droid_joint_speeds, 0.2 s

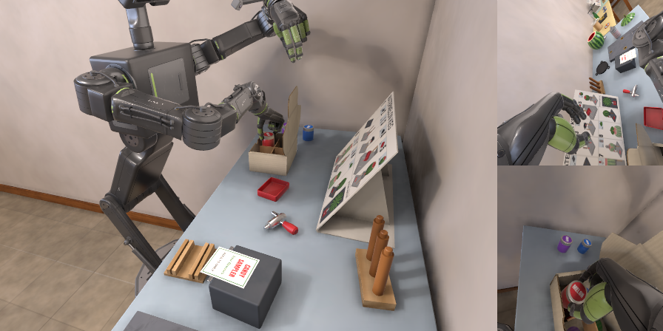R joints 79 -2 -92 97 58 -58 49, 344 216 88, -12 7 -99, 52 85 0, 25, tips 16 19 124, 15 72 125, 7 45 63, -10 43 56, -22 41 51. L joints 115 39 -75 102 90 -78 13, 481 88 405, 28 11 -95, -62 78 -9, 22, tips 15 -28 124, 24 -65 125, 6 -65 125, -10 -40 66, -21 -39 59. Torso joints 448. Base. Camera 778 -726 571, -42 75 -51, 89 46 -5

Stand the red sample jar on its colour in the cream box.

[-0.16, -0.01, -0.11, -0.08, -0.17, 0.11, 0.00, 0.90, 0.000, 0.000, 0.000, 0.000, 0.000, 0.000, 0.000, 0.000, 0.000, 0.000, 0.000, 0.000, 0.000, 0.000, 0.000, 0.00, 0.00, 0.00, 0.00, 0.00, 0.00, 0.00, 0.77, 0.000, 0.000, 0.000, 0.000, 0.000, 0.000, 0.000, 0.000, 0.000, 0.000, 0.000, 0.000, 0.000, 0.000, 0.000, 0.000, 0.000, 0.000, 0.00]
